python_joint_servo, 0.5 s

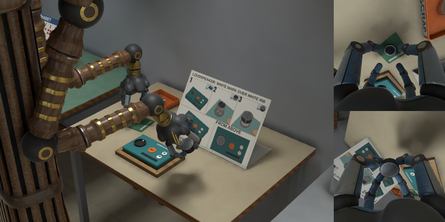R joints 3 -29 -5 125 0 -62 -114, 469 -202 162, 55 6 -83, -37 91 -18, 54, tips 0 -36 178, 37 0 178, 0 37 178, -36 -1 178. L joints 6 -4 -2 100 0 -96 -154, 509 269 81, 0 0 -100, 87 50 0, 72, tips 0 46 179, 46 0 178, 0 -46 179, -45 0 179. Torso joints 630. Base. Camera -458 -1544 1286, 46 73 -51, 84 -54 -2
right.servo_j([0.047, -0.512, -0.084, 2.184, 0.007, -1.087, -1.992])
right.gripper.move(0.054)
right.move_thumb(0.000, -0.036, 0.178)
right.move_index(0.037, 0.000, 0.178)
right.move_middle(0.000, 0.037, 0.178)
right.move_ring(-0.036, -0.001, 0.178)
left.servo_j([0.097, -0.062, -0.032, 1.746, -0.005, -1.684, -2.689])
left.gripper.move(0.072)
left.move_thumb(0.000, 0.046, 0.179)
left.move_index(0.046, 0.000, 0.178)
left.move_middle(0.000, -0.046, 0.179)
left.move_ring(-0.045, 0.000, 0.179)
torso.move(0.630)
base.move(0.000, 0.000, 0.000)

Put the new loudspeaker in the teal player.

right.gripper.move(0.039)
right.move_thumb(0.000, -0.025, 0.174)
right.move_index(0.022, 0.000, 0.172)
right.move_middle(0.002, 0.020, 0.171)
right.move_ring(-0.023, -0.002, 0.173)
left.servo_j([0.099, -0.059, -0.031, 1.651, 0.000, -1.589, -2.617])
left.gripper.move(0.058)
left.move_thumb(0.000, 0.039, 0.179)
left.move_index(0.039, 0.000, 0.178)
left.move_middle(0.000, -0.037, 0.179)
left.move_ring(-0.037, 0.000, 0.179)
